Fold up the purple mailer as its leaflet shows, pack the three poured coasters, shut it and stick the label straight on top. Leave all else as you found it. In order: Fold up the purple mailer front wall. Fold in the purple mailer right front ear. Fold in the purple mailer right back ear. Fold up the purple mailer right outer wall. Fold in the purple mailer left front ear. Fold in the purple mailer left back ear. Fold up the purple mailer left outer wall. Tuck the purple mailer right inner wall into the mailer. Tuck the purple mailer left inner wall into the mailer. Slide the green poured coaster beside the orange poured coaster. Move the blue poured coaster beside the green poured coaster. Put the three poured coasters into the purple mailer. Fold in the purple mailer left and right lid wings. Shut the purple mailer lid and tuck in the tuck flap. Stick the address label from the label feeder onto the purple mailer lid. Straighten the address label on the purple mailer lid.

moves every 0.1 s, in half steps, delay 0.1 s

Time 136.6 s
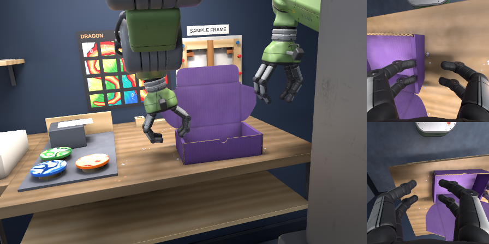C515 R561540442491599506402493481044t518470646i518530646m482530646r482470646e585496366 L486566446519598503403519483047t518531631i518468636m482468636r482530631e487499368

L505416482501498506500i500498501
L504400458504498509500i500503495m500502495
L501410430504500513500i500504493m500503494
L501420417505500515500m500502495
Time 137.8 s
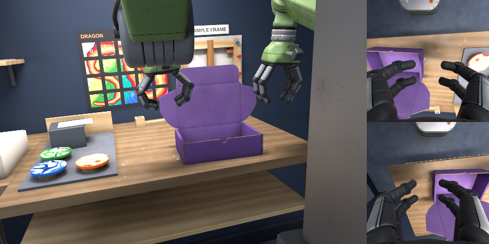C515 R561540442491599506402493481044t518470646i518530646m482530646r482470646e585496365 L487539428506600508402507483045t518531631i518470631m482469631r482530631e491496348

hold
L501500497
hold
L501500497
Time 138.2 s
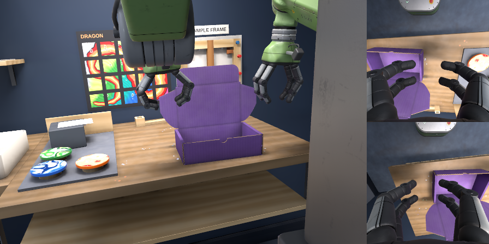C515 R561540442491599506402493481044t518470646i518530646m482530646r482470646e585496365 L487539427506600508402507483045t518531631i518470631m482469631r482530631e491496348

hold
hold
hold
Lt500501502i500498502m500498502r500502502
Lt500510510i500489510m500489510r500511510
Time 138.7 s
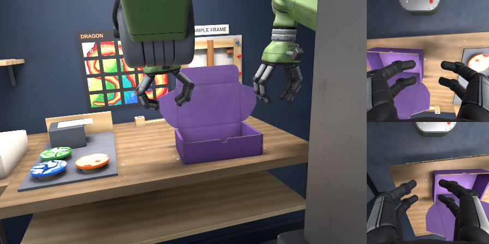C515 R561540442491599506402493481044t518470646i518530646m482530646r482470646e585496365 L487539427506600508402507483045t518531631i518470631m482469631r482530631e491496348

Lt500525516i500473516m500473516r500527516
Lt500535514i500467514m500468514r500533514
Lt500530506i500472507m500472507r500528507
Lt500518500i500480500m500481500r500519500
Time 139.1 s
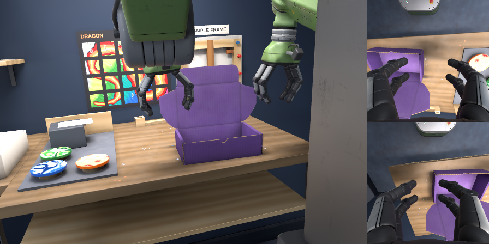C515 R561540442491599506402493481044t518470646i518530646m482530646r482470646e585496365 L487539427506600508402507483104t518560648i518440647m482440647r482560647e491496348

Lt500509498i500490499m500490499r500510499
hold
hold
hold
